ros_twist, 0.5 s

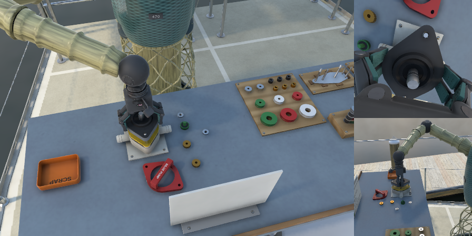R 692 -78 96, 0 0 -100, 14 -99 0, 106. Base. Camera 1305 -17 879, -62 6 -78, 10 100 0

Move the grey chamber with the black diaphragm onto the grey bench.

twist: {linear: {x: 0.052, y: -0.036, z: 0.098}, angular: {x: 0.00, y: 0.00, z: 0.00}}
gripper: {position: 0.096}
cmd_vel: {linear: {x: 0.000, y: 0.000}, angular: {z: 0.000}}
